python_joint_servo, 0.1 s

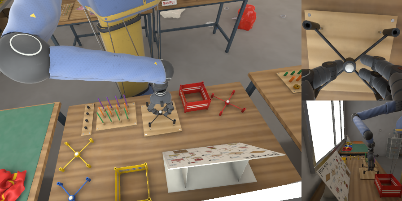R joints 77 30 -119 110 -59 -22 101, 566 -115 73, 0 0 -100, 41 91 0, 30, tips 0 -27 176, 15 26 178, -15 26 178. Torso joints 887. Base. Camera 994 -390 869, -53 27 -80, 53 85 -7
arm.servo_j([1.341, 0.526, -2.074, 1.914, -1.038, -0.392, 1.759])
arm.gripper.move(0.030)
arm.move_thumb(0.000, -0.027, 0.176)
arm.move_index(0.015, 0.026, 0.178)
arm.move_middle(-0.015, 0.026, 0.178)
torso.move(0.887)
base.move(0.000, 0.000, 0.000)

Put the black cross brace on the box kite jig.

arm.servo_j([1.334, 0.528, -2.077, 1.911, -1.026, -0.405, 1.742])
arm.gripper.move(0.016)
arm.move_thumb(0.000, -0.016, 0.173)
arm.move_index(0.015, 0.017, 0.176)
arm.move_middle(-0.015, 0.017, 0.176)
